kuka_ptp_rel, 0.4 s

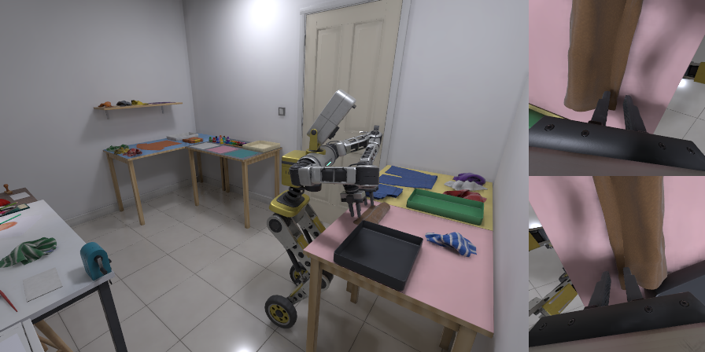R joints 102 11 -107 132 -103 80 42, 276 -22 793, 25 -4 -97, 95 -16 25, 24. L joints 110 47 -123 144 68 -68 0, 310 152 789, 25 -4 -97, -95 16 -26, 24. Torso joints 280. Base. Camera 482 -1255 1429, -49 81 -34, 86 51 -2

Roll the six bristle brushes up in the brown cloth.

R: PTP_REL {A1 0.09, A2 -0.03, A3 0.23, A4 -0.03, A5 0.24, A6 0.09, A7 -0.06}
L: PTP_REL {A1 0.15, A2 -0.05, A3 0.19, A4 0.08, A5 0.31, A6 -0.11, A7 0.02}
